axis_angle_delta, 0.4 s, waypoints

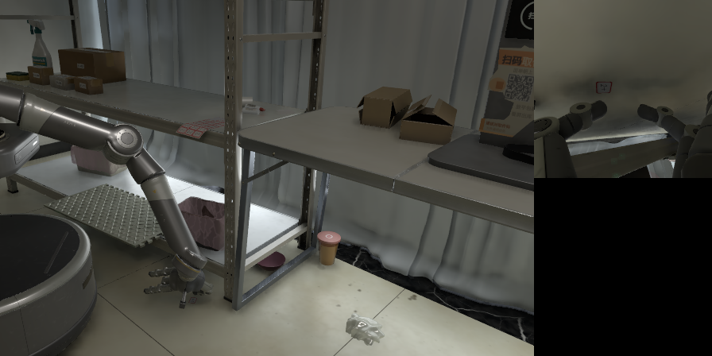R 580 87 33, -6 61 -79, -97 15 19, 44, tips 0 -36 162, 30 125 157, 0 32 161, -30 125 157. Camera 614 -1237 957, 17 92 -36, 99 -16 3

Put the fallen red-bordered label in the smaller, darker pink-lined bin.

position: 1.0 -0.6 -0.2; rotation: -0.99 -0.04 -0.16 16.1; gripper: 2.9; thumb: 0.0 0.7 -0.4; index: 0.0 0.0 0.0; middle: 0.0 -0.9 -0.1; ring: 0.0 0.0 0.0
